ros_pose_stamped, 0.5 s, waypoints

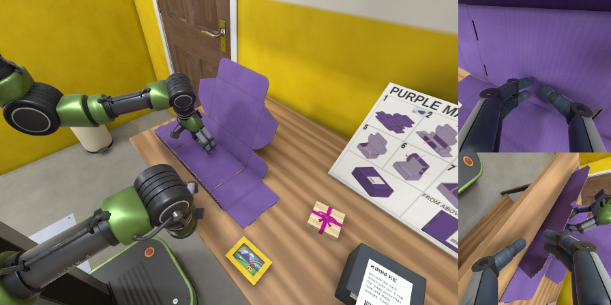R 350 -138 883, 44 59 -68, 39 55 74, 27, tips 0 -22 146, 12 22 146, -12 22 146. L 516 32 845, 21 -39 -90, -3 91 -41, 13, tips 0 16 145, 12 -14 147, -12 -14 147. Base. Camera 247 -448 1371, 42 56 -71, 78 -63 -3
right_pose: {position: {x: 0.3498, y: -0.1379, z: 0.8829}, orientation: {x: 0.280, y: 0.871, z: 0.380, w: 0.132}}
right_gripper: {position: 0.0270}
right_thumb: {thumb_x: 0.0000, thumb_y: -0.0224, thumb_z: 0.1456}
right_index: {index_x: 0.0115, index_y: 0.0218, index_z: 0.1465}
right_middle: {middle_x: -0.0115, middle_y: 0.0216, middle_z: 0.1465}
left_pose: {position: {x: 0.5160, y: 0.0319, z: 0.8455}, orientation: {x: -0.034, y: 0.973, z: -0.205, w: 0.101}}
left_gripper: {position: 0.0128}
left_thumb: {thumb_x: 0.0000, thumb_y: 0.0157, thumb_z: 0.1452}
left_index: {index_x: 0.0115, index_y: -0.0142, index_z: 0.1468}
left_middle: {middle_x: -0.0115, middle_y: -0.0142, middle_z: 0.1465}
base: {forward: 0.0000, left: 0.0000, turn_left: 0.000}

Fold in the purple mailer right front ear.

right_pose: {position: {x: 0.3826, y: -0.1816, z: 0.8481}, orientation: {x: 0.081, y: 0.910, z: 0.405, w: 0.036}}
right_gripper: {position: 0.0100}
right_thumb: {thumb_x: 0.0000, thumb_y: -0.0131, thumb_z: 0.1456}
right_index: {index_x: 0.0115, index_y: 0.0126, index_z: 0.1465}
right_middle: {middle_x: -0.0115, middle_y: 0.0125, middle_z: 0.1465}
left_pose: {position: {x: 0.5138, y: 0.0345, z: 0.8328}, orientation: {x: -0.036, y: 0.974, z: -0.205, w: 0.095}}
left_gripper: {position: 0.0430}
left_thumb: {thumb_x: 0.0000, thumb_y: 0.0450, thumb_z: 0.1502}
left_index: {index_x: 0.0115, index_y: -0.0144, index_z: 0.1471}
left_middle: {middle_x: -0.0115, middle_y: -0.0144, middle_z: 0.1468}
